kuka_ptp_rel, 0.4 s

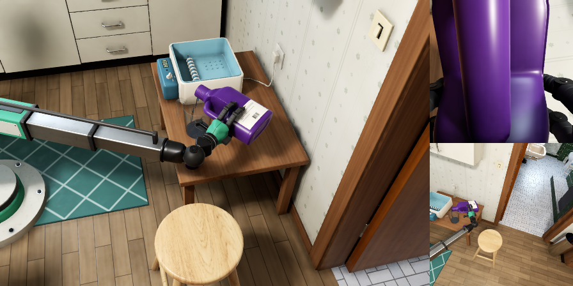R joints 28 215 215 90 -68 -84, 1047 -264 205, 77 64 0, 8 -8 99, 83, tips 18 -56 146, 18 43 147, -18 42 146, -18 -56 146. Torso joints 298. Camera 668 -1299 1274, 19 64 -74, 97 -24 4

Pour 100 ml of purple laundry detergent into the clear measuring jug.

PTP_REL {A1 -0.01, A2 -0.1, A3 -0.1, A4 0.39, A5 -0.06, A6 -0.59}
GRIP(67.7)
SET_torso({t1 -1.9})
